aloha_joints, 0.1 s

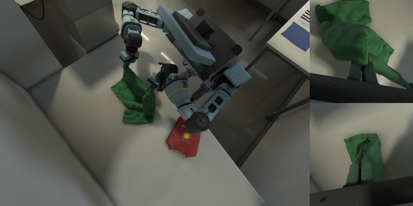R joints 127 54 -79 125 81 -94 -24, 489 -224 179, 33 0 -94, -94 -8 -33, 3. L joints 130 20 -82 122 71 -93 -48, 458 5 191, 48 -14 -87, 43 -83 37, 4. Torso joints 314. Base. Camera 751 385 1117, -28 -29 -92, -84 54 8
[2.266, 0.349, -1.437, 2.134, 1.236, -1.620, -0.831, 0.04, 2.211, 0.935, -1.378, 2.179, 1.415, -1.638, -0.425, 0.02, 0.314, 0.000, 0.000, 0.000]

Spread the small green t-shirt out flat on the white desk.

[2.238, 0.315, -1.464, 2.160, 1.261, -1.653, -0.782, 0.00, 2.171, 0.956, -1.388, 2.218, 1.455, -1.644, -0.403, 0.04, 0.314, 0.000, 0.000, 0.000]
